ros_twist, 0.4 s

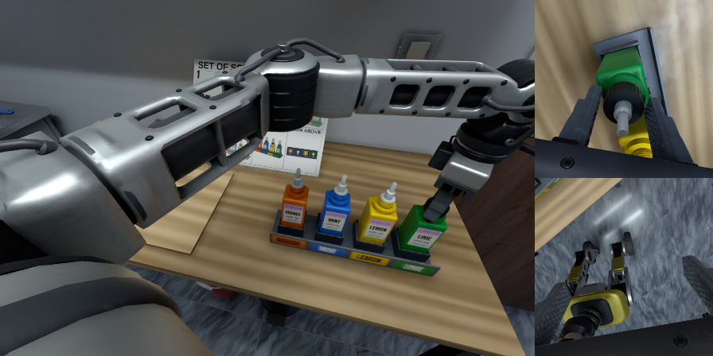R 310 -211 444, 0 0 -100, 0 -100 0, 110. L 513 -26 150, 0 0 -100, -99 10 0, 44. Base. Head 37 42. Camera 107 50 469, 59 45 -67, 60 -80 0

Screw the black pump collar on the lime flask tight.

right_twist: {linear: {x: 0.000, y: 0.000, z: 0.000}, angular: {x: 0.00, y: 0.00, z: 0.00}}
right_gripper: {position: 0.110}
left_twist: {linear: {x: 0.000, y: 0.000, z: 0.000}, angular: {x: 0.00, y: 0.00, z: 0.02}}
left_gripper: {position: 0.033}
cmd_vel: {linear: {x: 0.000, y: 0.000}, angular: {z: 0.000}}
head: {pan: 0.00, tilt: 0.00}
